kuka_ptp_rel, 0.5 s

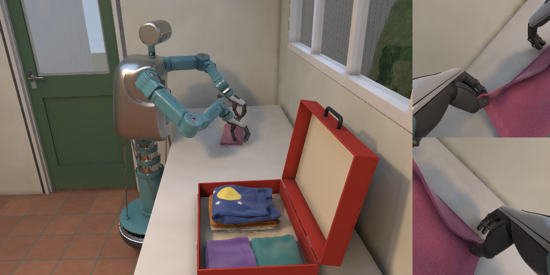R joints 55 37 -65 108 22 -82 70, 533 -168 26, 0 0 -100, 99 -14 0, 36, tips 15 22 124, 21 73 125, 4 74 125. L joints 99 24 -109 97 48 -57 78, 563 51 78, 0 0 -100, -97 24 0, 0, tips 16 -41 123, 24 -55 125, 4 -52 124. Torso joints 261. Base. Camera 293 -1876 749, 3 92 -38, 100 -5 -5

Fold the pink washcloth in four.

R: PTP_REL {A1 -0.30, A2 0.71, A3 0.17, A4 1.42, A5 0.04, A6 -0.61, A7 0.29}
R: GRIP(22.0)
R: SET_thumb({thumb_x 0.2, thumb_y 8.1, thumb_z 0.1})
R: SET_index({index_x 0.0, index_y -9.9, index_z 0.0})
R: SET_middle({middle_x 0.0, middle_y -7.3, middle_z 0.0})
